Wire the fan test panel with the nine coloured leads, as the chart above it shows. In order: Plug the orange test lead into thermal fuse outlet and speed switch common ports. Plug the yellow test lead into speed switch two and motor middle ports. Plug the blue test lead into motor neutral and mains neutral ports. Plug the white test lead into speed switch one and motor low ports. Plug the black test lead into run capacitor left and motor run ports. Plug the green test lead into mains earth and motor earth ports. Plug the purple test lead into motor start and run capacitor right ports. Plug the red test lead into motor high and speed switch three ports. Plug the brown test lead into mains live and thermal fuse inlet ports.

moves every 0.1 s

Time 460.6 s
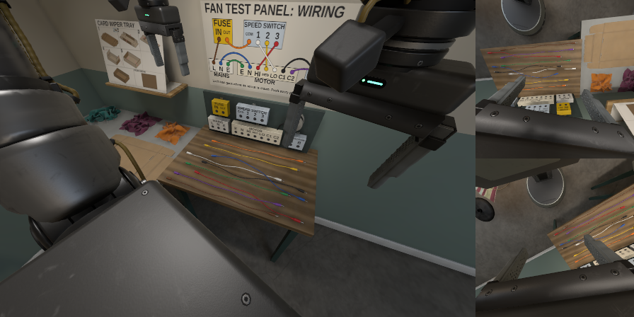C547 R535544289500600500422500562110e575470234 L456541373500600500422500562110e424477318 E539547

hold
B500500502
B500500509
B500500519
L499500500 B500500528
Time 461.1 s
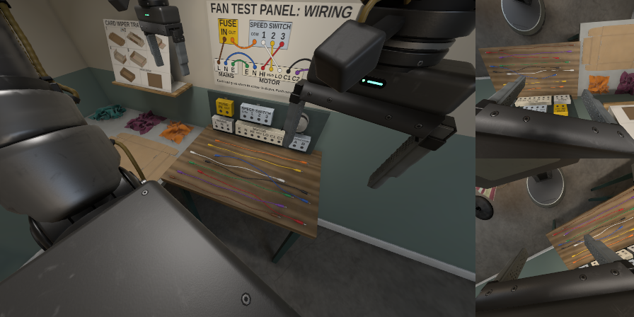C547 R535545289500600500422500562110e575470233 L456541373500600500422500562110e425477319 E539547

L498500500 B500500537
L497500500 B500500545
B500500553
L499500499 B500500559
B500500565
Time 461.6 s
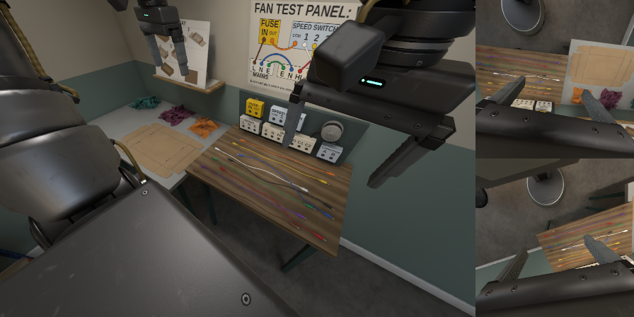C547 R535545289500600500422500562110e575470232 L456541373500600500422500562110e426477320 E539547

R499500500 B500500570
B500500576
B500500579
L499500499 B500500581
L499499499 B500500582
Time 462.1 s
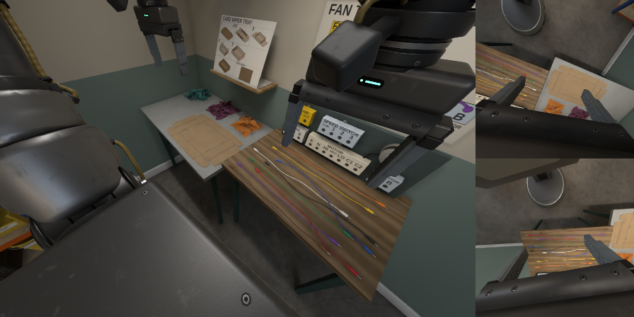C547 R535545289500600500422500562110e576470232 L456541373500600500422500562110e427477320 E539547

B500500583
B500500582
B500500580
B500500577
B500500574
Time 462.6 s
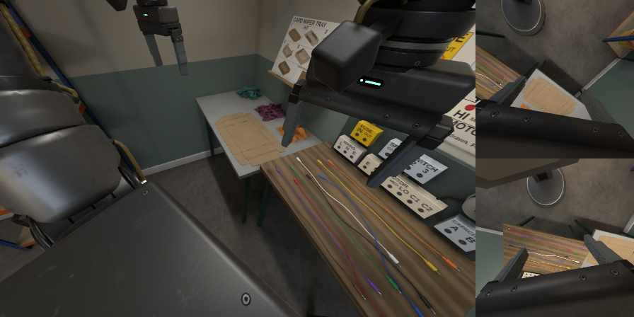C547 R535545289500600500422500562110e575470232 L455541373500600500422500562110e426477320 E539547

B500500569
B500500561
B500500557
L502500499 B500500549
B500500541
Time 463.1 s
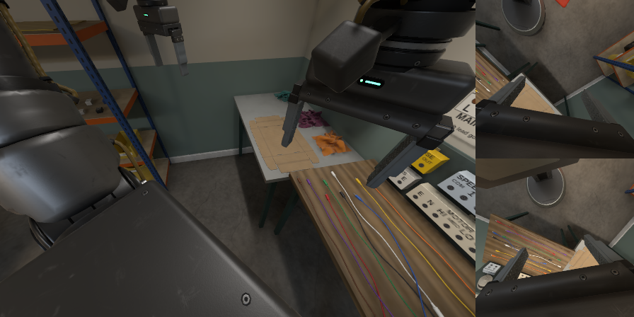C547 R535545289500600500422500562110e575470233 L456541373500600500422500562110e425477319 E539547

R501500499 B500500532
B500500523
L502499500 B500500515
R502499499 L503499500
B508500501
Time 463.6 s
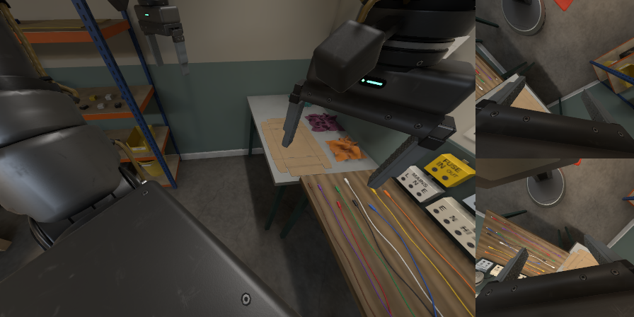C547 R535544289500600500422500562110e575470234 L456541373500600500422500562110e424477318 E539547

L501500500 B520500499
B533500499
B544500499
B553500500
B559500500
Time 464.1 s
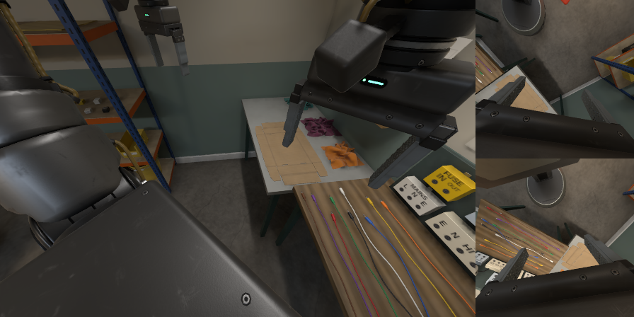C547 R535544289500600500422500562110e573470231 L456541373500600500422500562110e422477315 E539547

B563500500
R500500499 B563500500
B562500500
B556500500
B548500500
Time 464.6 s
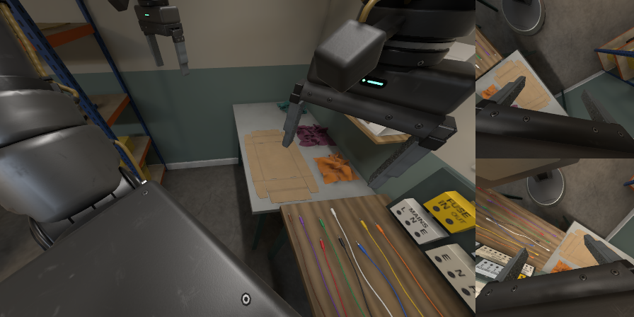C547 R535545289500600500422500562110e573470231 L456541373500600500422500562110e422477315 E539547

B538500500
B526500500
B514500500
B503500496
B499500488
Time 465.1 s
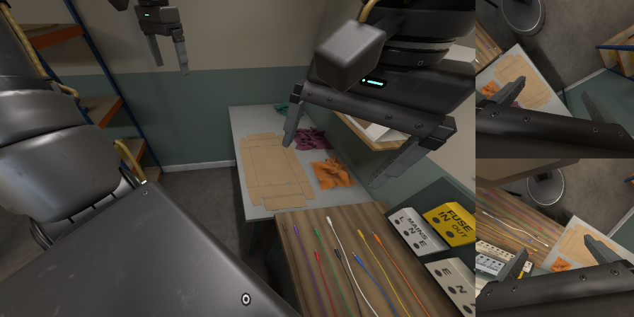C547 R535545289500600500422500562110e575470233 L456541373500600500422500562110e424477318 E539547

B499500476
L502500500 B500500465
L505501502 B500500454
L505500502 B500500445
R502500499 B500500436
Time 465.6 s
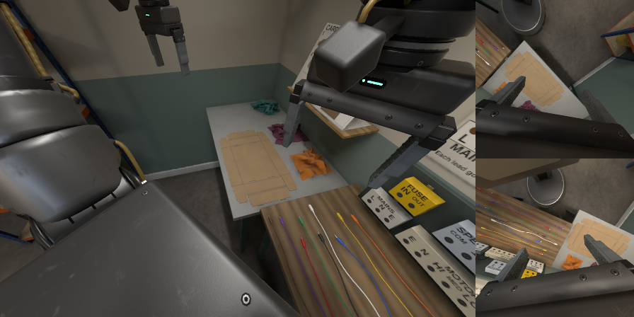C547 R535545289500600500422500562110e575470235 L456541373500600500422500562110e422477316 E539547

L501499498 B500500431
B500500426
B500500424
B500500420
B500500420
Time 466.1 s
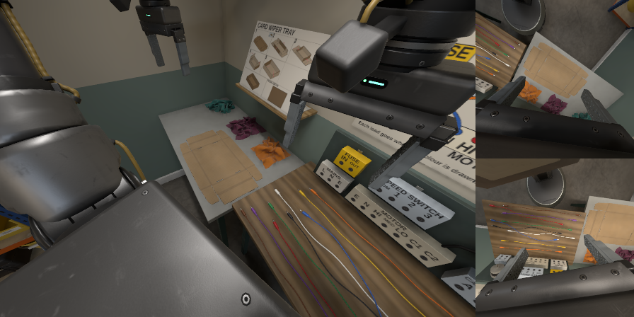C547 R535544289500600500422500562110e576470234 L457541373500600500422500562110e425477318 E539547

B500500423
B500500427
B500500431
B500500438
B500500446
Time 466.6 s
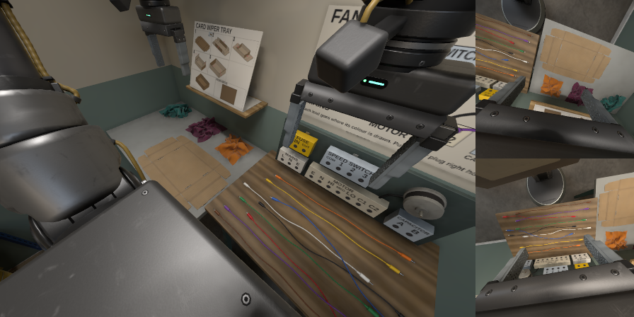C547 R535545289500600500422500562110e575470236 L457541373500600500422500562110e422477317 E539547

L499500500 B500500455
B500500465
L498499499 B500500476
B500500488
R498500500 L497500499
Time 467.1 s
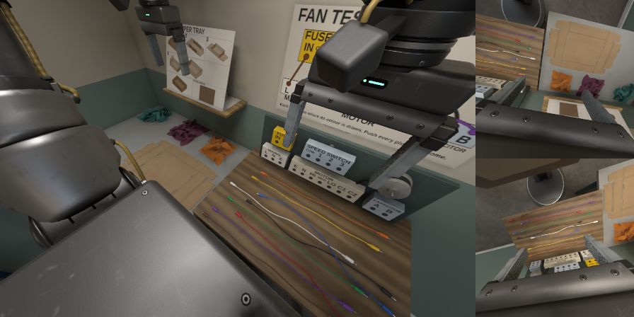C547 R535545289500600500422500562110e575470234 L456541373500600500422500562110e424477318 E539547

hold
hold
hold
hold
hold
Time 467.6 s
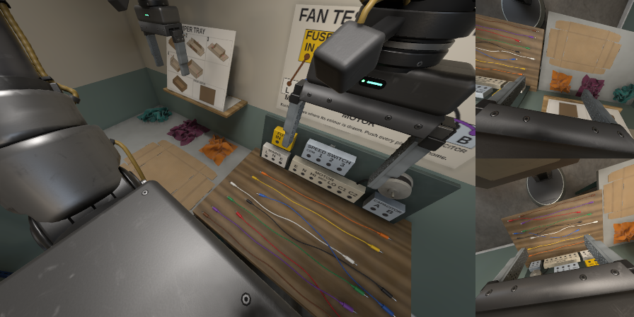C547 R535545289500600500422500562110e575470234 L456541373500600500422500562110e424477318 E539547

hold
L500500500
hold
hold
E497499
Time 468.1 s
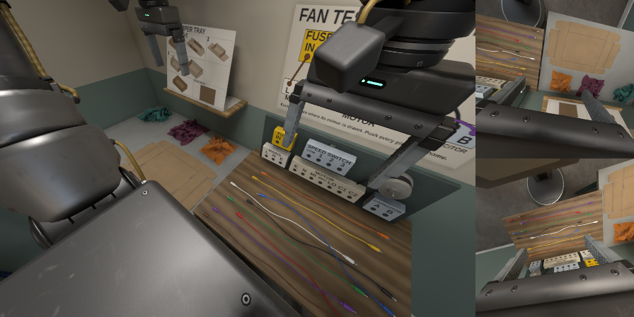C547 R535545289500600500422500562110e575470234 L456541373500600500422500562110e424477318 E539547

E479496
E448491
E414486
E390482
E383480
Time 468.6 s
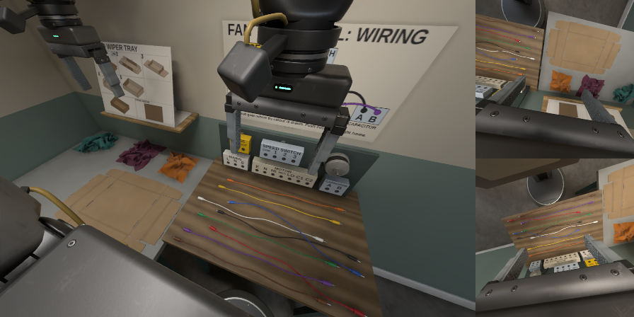C543 R512546296500600500405500530110e569472258 L409542346500600500405500530110e398478283 E518543

E397482
E427487
hold
hold
hold
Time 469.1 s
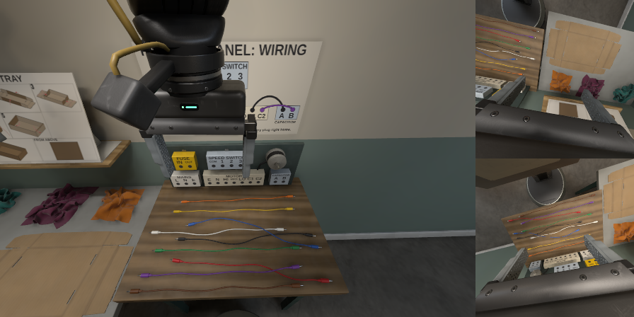C540 R491547295500600500400500499110e557473277 L377543310500600500400500499110e386479248 E500540

hold
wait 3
R500498500 L500498500
R500493500e500493500 L500493500e500493500
R500485500e500485501 L500485500e499485500
R501479500e500479500 L501478499e500479500
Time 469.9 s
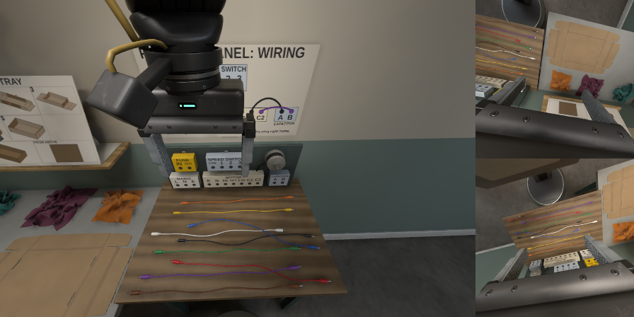C540 R491547295500600500400500499110e557473277 L377543310500600500400500499110e387479247 E500540

R501474499e500477497 L501474499e504477501
R501474499e500477496 L501474500e504476501
R500478500e500479499 L500478500e501478500
R500480500e500480501 L500480500e499480500
R500480500e500480501 L500480500e499480500
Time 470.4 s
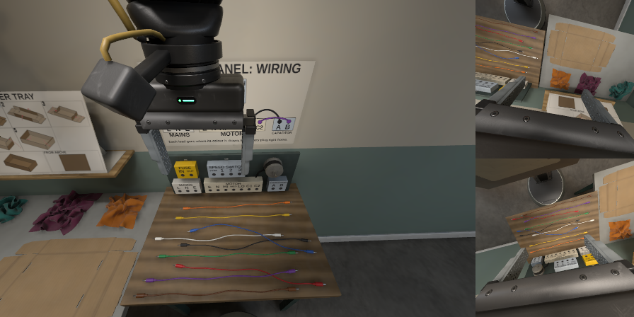C540 R491545295500600500400500499110e557471276 L377542310500600500400500499110e388477247 E500540

R500481500e500480500 L500480500e500480500
R500480500e500480500 L500480500e501480500
R501479500e500479500 L501479500e500479500
R501478500e500478500 L501478499e500478500
R500480500e500479501 L500479499e499479500
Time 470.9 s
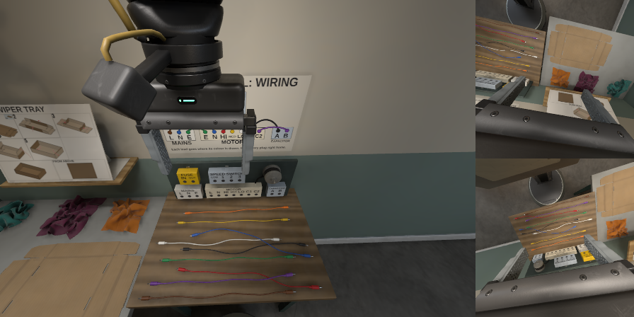C540 R491545295500600500400500499110e557472276 L377542310500600500400500499110e388478247 E500540

R500483500e500480503 L500483500e496481499
R500490500e500486505 L500491501e494487499
Re500494503
R500500500
L500499500
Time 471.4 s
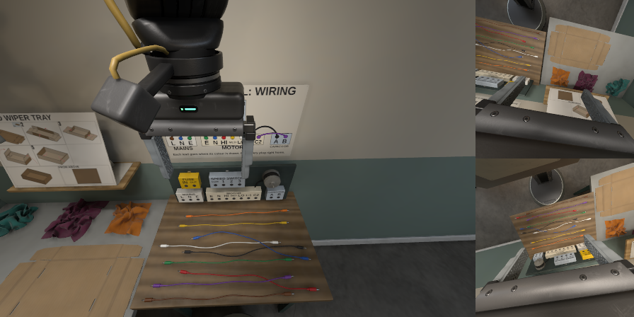C540 R491547295500600500400500499110e557473277 L377544310500600500400500499110e386479247 E500540

hold
hold
R502505510501502502500 L501505501500504499500e501500499
R504511522502505505496 L501511502500509499496e500500499
R507519535502507508500 L501518505500513498500e494504501
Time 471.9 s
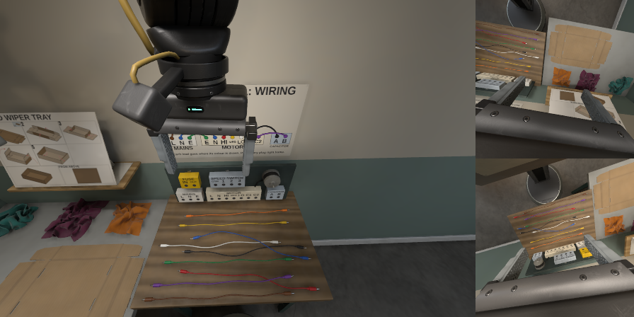C540 R492549299497600502400497502110e560474281 L377546310501600500400501505110e387479247 E500540

R510524543502509510493 L502522507500516497493
R511529545502511511500 L503524508500518496500
R510531542502512511497 L504524507501518496500
R510533538501513512500 L503524504502517496494
R510534534501513512497 L503523503502517496494
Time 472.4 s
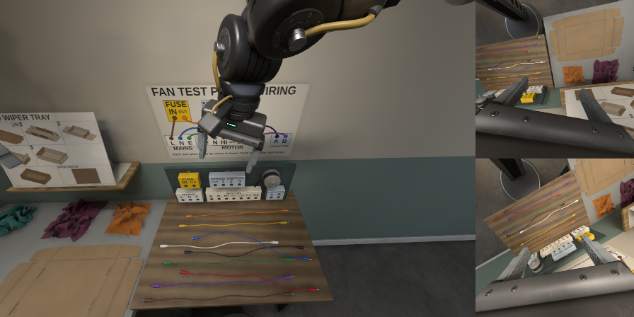C540 R496565321478597506405477522100e574487298 L378559313507600499407507536100e379485248 E500540

R511535531500514512500 L504523503503518496500
R511535528500514512497 L505523504503517496497
R511536526499515512500 L505523505504517496500
R510535523498515512497 L506523505504517496497
R509534518498515512500e526533515 L506523504505517496500
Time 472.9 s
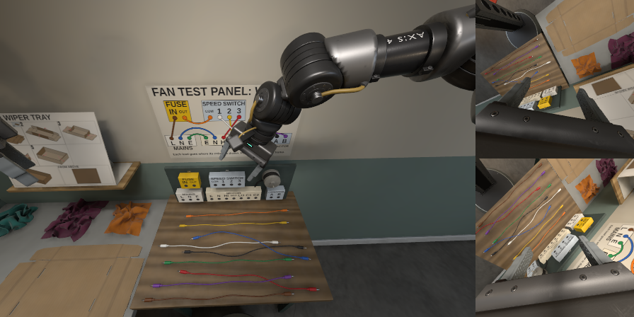C540 R502584336460591513421459546091e589506312 L381571315515599502424510564091e371492249 E500540

R509533515498515511500 L506523503505516495500
R509531513498515510500 L506522503506516495500
R509530512497515510495 L507522504507516496495
R509529510497515510500 L508522505508516496500
R510529509497516510497 L509521505508516496497
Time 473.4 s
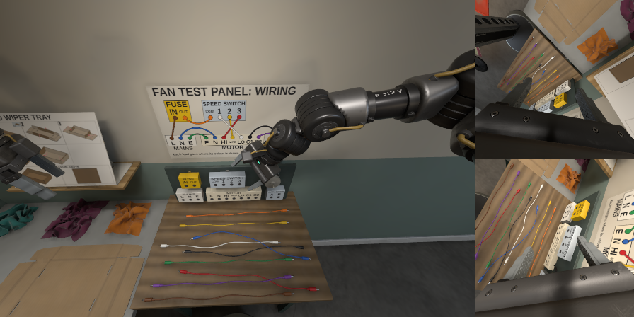C540 R506601343448583521447449567086e601524318 L384584318524597507448507585086e364502249 E500540

R510528508497516510500 L509521505509515496500
R510527507497516510497 L509521505510514496497
R510526505497516509500e517528500 L509520505510514496500
R510525504497516508497 L509519506511514497497
R511524504496516508500 L510520507512513497500
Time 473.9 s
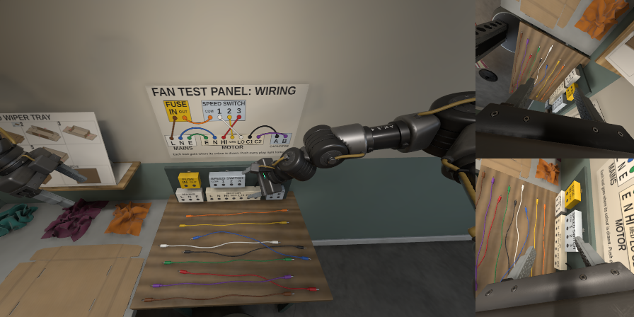C540 R512616347443575533479447582077e610540319 L389595321534593516474493596077e356513248 E500540

R511523503496516508497 L510519507512512497497
R512523503497517508500 L511518507513512497500
R512523503497517508497 L511518508514512498497
R512522502497517508500 L510517509515510498500
R512521501497517507500 L510517510516509499500
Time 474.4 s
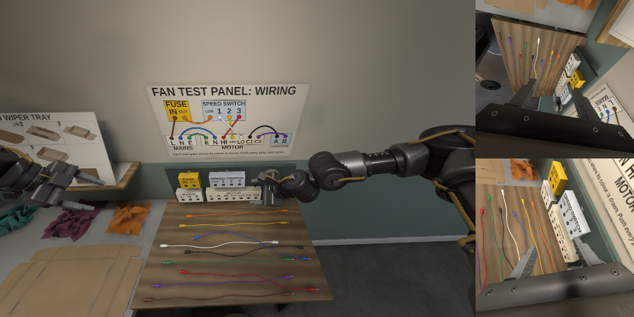C540 R518628349444569546513452587071e616556317 L395605325543585530494470595071e350527245 E500540

R513520501497517507500 L510516511516508500500
R514520501497517507495e507522494 L509516512516508500495
R514520501497517506500 L509516512517507501500
R514519501497517506497 L508516513517505502497
R514518501497517506500 L507516514517503503500
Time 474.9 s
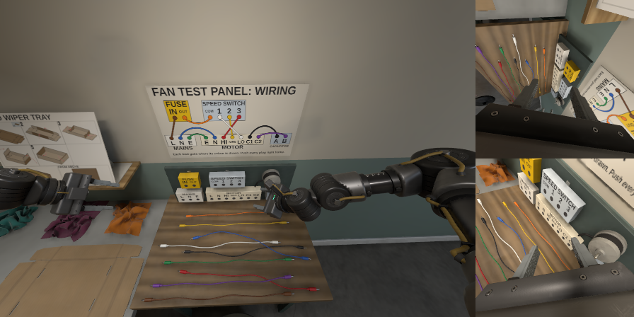C540 R524638349452566557542460582063e620568314 L399613331547575546507445583063e345545242 E500540

R514517501498517506497 L507517515518502503497
R515516500498518506500 L506518517518500505500
R515516500498518505497 L505520518517498506497
R514515501498518505500 L505522519515497508500e504555497
R514515501499518505497 L504526519514495510497e508558498
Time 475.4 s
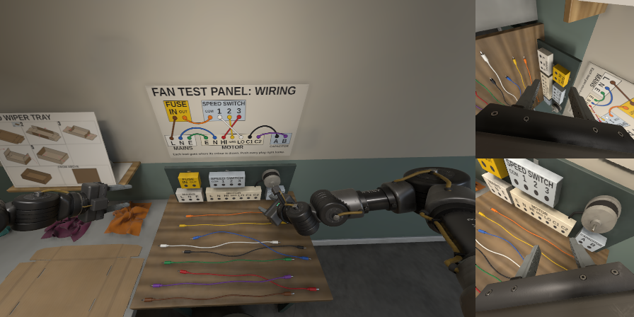C540 R533648350467565569573471562057e621579311 L402624341540560569515422560057e345570239 E500540

R515514501499518505500 L505529519512494512500
R515513500499518505500 L506534517509493513500
R515512501499518505500 L509537516506492515500
R515512502500518505495 L512539513502492516495
R514511502500518505500 L516539510498494517500
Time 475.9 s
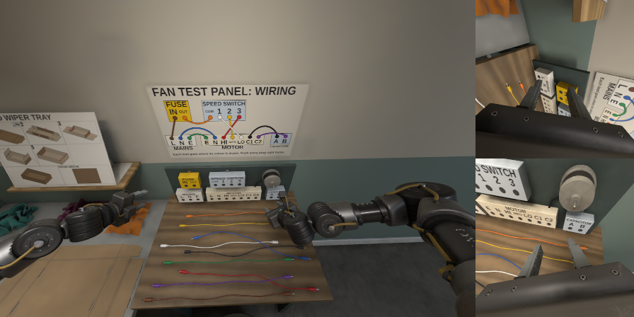C540 R541655351486564576591479535049e620589308 L406642350516557581529419551049e356602242 E500540

R514510502500518505497 L519539507495495517497
R515509503500518504500 L521535505494496517500
R515508503500518504497 L523531502493498517497
R515508502500518504500 L523528500491500516500
R515507503500518504497 L523524499491501516497
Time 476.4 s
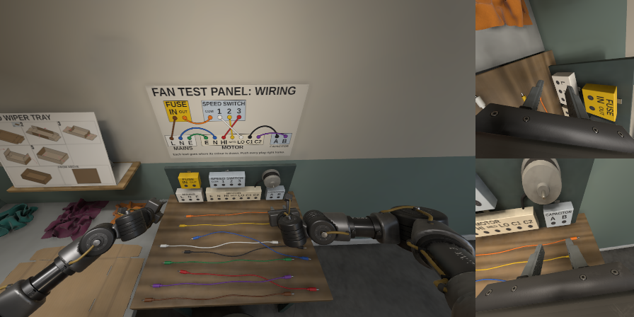C540 R549660352506564577599488502043e619604300 L418661353493568573549438562043e373622253 E500540

R515507504500518504500 L522520499491501516500
R516507504500518504497 L521517498491502515497
R516507503500518504500e493520488 L520514497491503516500
R517507503500518504500e493519488 L519511497492503516500
R518507502500518504500e493516490 L517507497492503516500
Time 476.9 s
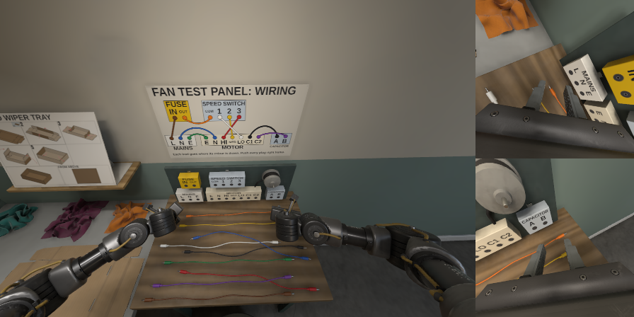C540 R557664354526566571595495469037e617615293 L429669352475574562566466567037e383626268 E500540

R519508501499519504495e493514490 L516505497492503516495
R520509500498519504500 L514503496492503516500
R520510499498518503500 L512500497493503515500
R518509498499514502500 L510498498495503513500
R514506498499511502500 L507497499496502510500
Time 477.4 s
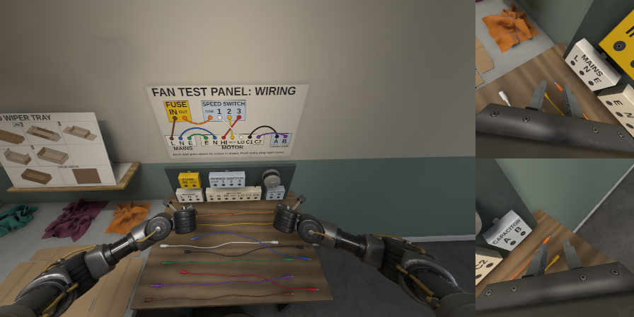C540 R568669354543570557581500441032e613622287 L436670350457572555576495565032e395628278 E500540

R507503499 L503498499
R502501499500502500497 L501499499499500502497
R499499500500500500497 L499500499500500501497
hold
L500500501500500500497
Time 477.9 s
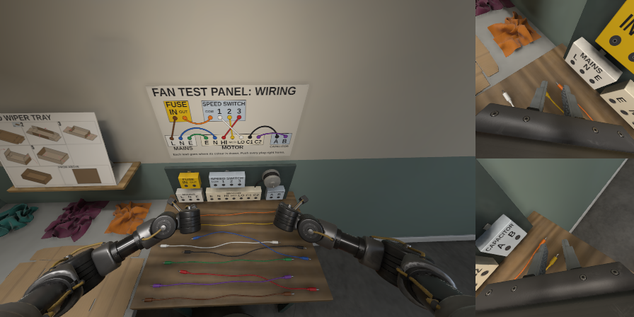C540 R570670354545571554577500436029e613624286 L437670350454571554576500565029e397628280 E500540

hold
L500500500
hold
hold
hold
R500507506500505500500 L502504507500495499500
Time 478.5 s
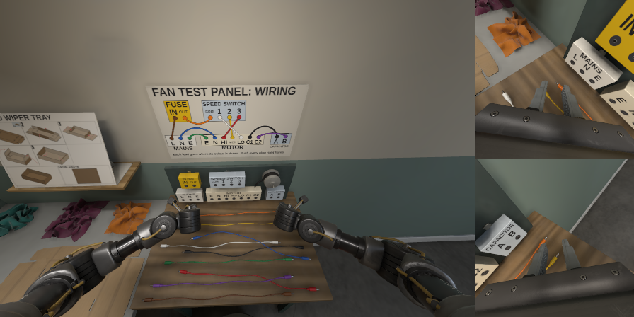C540 R570670354545571554577500437029e613624286 L437670350454571554576500565029e397628280 E500540

R499516514500510500500 L503508515500489499500
R497524522500515500500 L504513520500485500500
R496529527500518500500 L504517521500482500500
R496531528500519500500 L504518517500480500500
R496529527500519500500 L502517511500480500500
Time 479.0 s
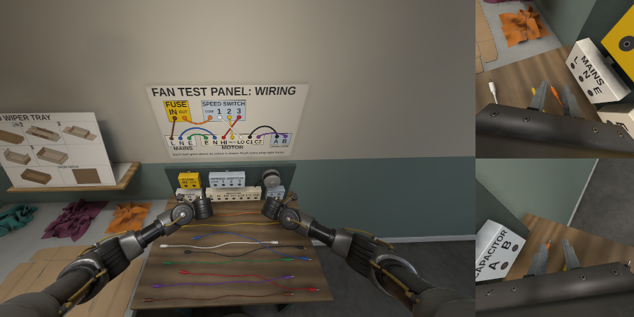C540 R568683365558571540557500418029e594627293 L438677359441571539555500584029e412629288 E500540

R496524522501516500500 L501518506501481500500
R496518516501512500500 L500518504501481500500
R498509509500506500500 L500519502500481500500
R500503502500502500500 L501518502500481500500
R501500500 L501515502500484500500
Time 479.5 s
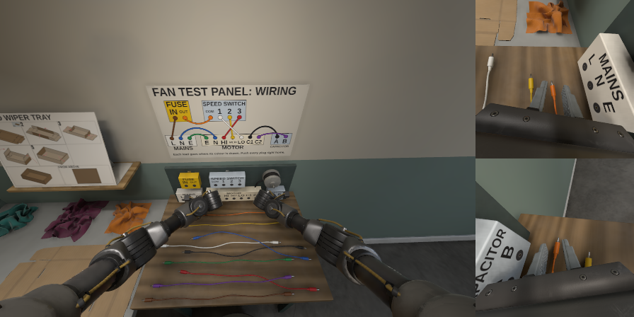C540 R567691372565571529541500409029e577626299 L438688362431571515521500598029e429628295 E500540

L501512501500487500500
L500507501
L500503500500498499500
hold
hold
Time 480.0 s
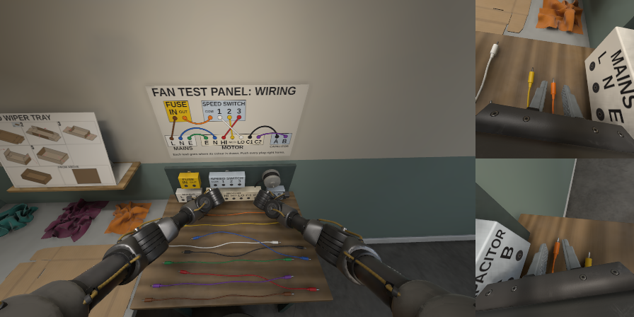C540 R567691372565571529541500409029e577626299 L438691362430571507509500600029e435626298 E500540

R501504501500500500497 L500506501501500501492
R502508502500500500496 L500513502500501501500
R501512503 L500515502
R500513503 L499513502
R500511501 L500509501
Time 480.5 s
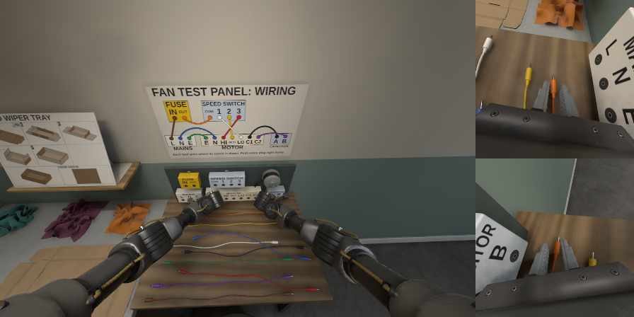C540 R567695374565571529541500409025e573626299 L438697363429570507510500599021e439625299 E500540

R500507500 L500506500
R500506500 L500503499
R500505500
hold
hold
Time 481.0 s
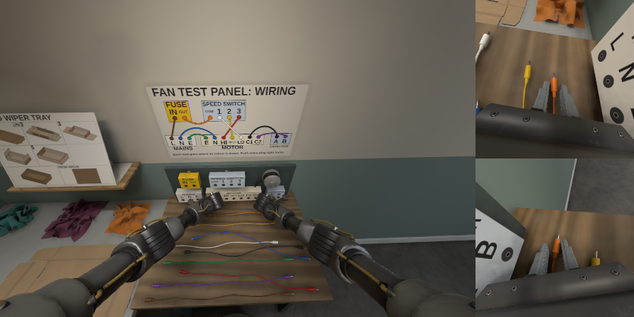C540 R567698374565570529541500409025e571626299 L438698363430571507510500599021e441625299 E500540

R500500500500500500475 L500500500500500500479
hold
hold
hold
hold
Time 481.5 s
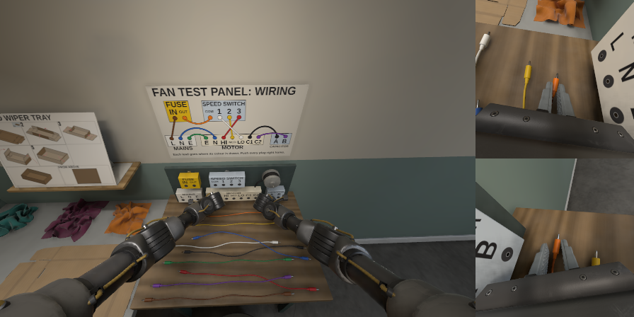C540 R567698374565570529541500409018e571626300 L438698363430571507510500599010e441625299 E500540

hold
hold
hold
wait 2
R499494496 L501495496
R498488492 L502488493500501500500
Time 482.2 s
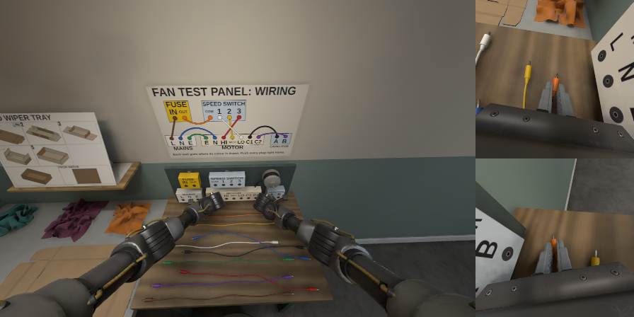C540 R567697373565571529541500409011e572627299 L438698362430571507510500599010e440626299 E500540

R497480487500497500500 L504480491500506500500
R495475484500495500500 L506475490500512500500
R494475483500494500500 L505475490500516500500
R493476484499493500500 L504476492500518500500
R490477486499490500500 L501477494500519500500
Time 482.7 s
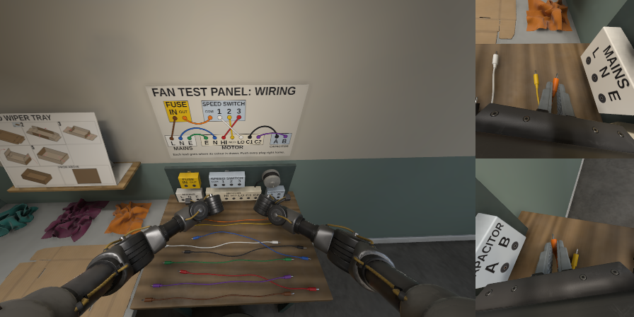C540 R564685366561571535550500413011e586628296 L441685358434571523532499595010e424630292 E500540

R486477489500488500500 L498477494500520500500
R481477490500487500500 L494477494500519501500
R476475491500485500500 L491476494500519501500
R472474492500483500500 L488475494499519500500
R470474494500482500500 L486474495499519500500
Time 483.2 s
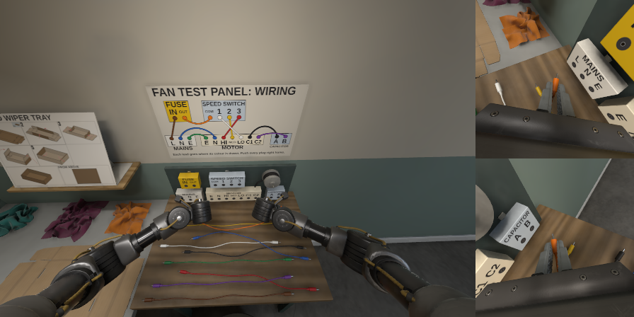C540 R553672360550571550571500429011e594626295 L438672355446571545564500577010e406630284 E500540

R467474495500481500500e501495507 L486475495500519500500e464495482
R465475495500481500500 L487476495501519500500
R459477495500481500500 L489477495500519500500
R453479496500481500500 L491479495500518500500
R447484497500483500500 L495483496500517500500
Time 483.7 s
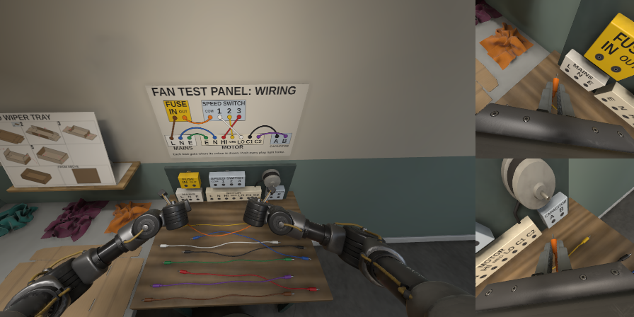C540 R535660357532571563589500455011e590625298 L432660352463571560585500553010e390629272 E500540

R444488498500484500500 L499487497500516500500
R443491499500486500500 L502491498500514500500
R443492499500487500500 L503491499501513500500
R444492499500487500500 L504491499501513500500
R444492499500487501500 L504491498501513500500
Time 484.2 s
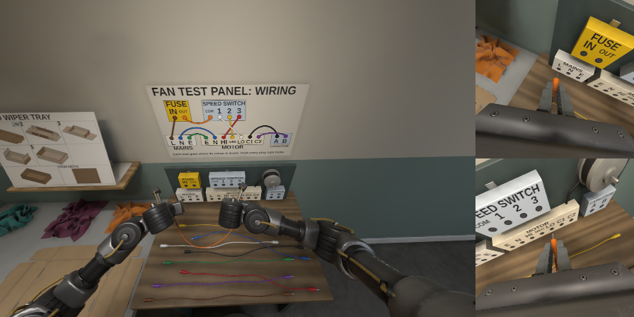C540 R503654356513571569599499483011e571624302 L432654351483571568597499525010e394636258 E500540

R448493500500488501500 L503491498501512500500
R455494502500489500500 L502490499501510501500
R460497509500490500500 L501491500500509501500
R467500519500492501500 L499491501500507501500
R477503528500494501500 L501499497499505500500
